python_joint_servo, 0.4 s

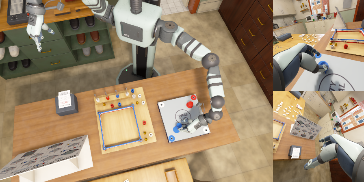R joints 156 0 18 35 74 -74 -64, 519 -216 534, 0 0 -100, 100 0 0, 61, tips 13 -11 103, 13 89 104, 5 36 63, -8 34 55. L joints 95 74 71 57 37 -54 -78, 516 473 100, -1 -64 -77, -99 14 -10, 26, tips 13 -13 104, 12 -66 105, 5 -36 62, -8 -34 55. Torso joints 755. Base. Camera 829 333 1137, -37 -16 -92, -38 92 -1
right.servo_j([2.731, -0.007, 0.314, 0.612, 1.299, -1.292, -1.124])
right.gripper.move(0.061)
right.move_thumb(0.013, -0.011, 0.103)
right.move_index(0.013, 0.089, 0.104)
right.move_middle(0.005, 0.036, 0.063)
right.move_ring(-0.008, 0.034, 0.055)
left.servo_j([1.664, 1.290, 1.246, 0.989, 0.651, -0.945, -1.364])
left.gripper.move(0.026)
left.move_thumb(0.013, -0.013, 0.104)
left.move_index(0.012, -0.066, 0.105)
left.move_middle(0.005, -0.036, 0.062)
left.move_ring(-0.008, -0.034, 0.055)
torso.move(0.755)
base.move(0.000, 0.000, 0.000)

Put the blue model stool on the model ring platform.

right.servo_j([2.732, -0.006, 0.318, 0.613, 1.303, -1.289, -1.127])
right.move_thumb(0.013, -0.010, 0.103)
right.move_middle(0.005, 0.037, 0.063)
right.move_ring(-0.008, 0.033, 0.056)
left.servo_j([1.698, 1.271, 1.210, 0.966, 0.675, -0.958, -1.381])
left.move_middle(0.005, -0.036, 0.063)
